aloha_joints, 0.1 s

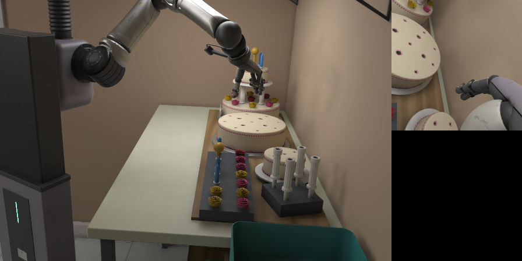R joints 142 11 -86 106 82 -69 -100, 283 -534 265, 0 0 -100, 94 -35 0, 81, tips 13 -11 103, 20 89 104, 5 90 105, -9 34 55. Torso joints 773. Base. Camera -799 -1044 547, 80 51 -32, 54 -84 3
[2.472, 0.185, -1.509, 1.856, 1.427, -1.200, -1.749, 1.00, 0.013, -0.011, 0.103, 0.020, 0.089, 0.104, 0.005, 0.090, 0.105, -0.009, 0.034, 0.055, 0.773, 0.000, 0.000, 0.000]

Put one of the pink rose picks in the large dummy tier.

[2.470, 0.189, -1.503, 1.861, 1.434, -1.193, -1.759, 1.00, 0.013, -0.008, 0.104, 0.020, 0.085, 0.105, 0.005, 0.087, 0.105, -0.009, 0.034, 0.055, 0.773, 0.000, 0.000, 0.000]
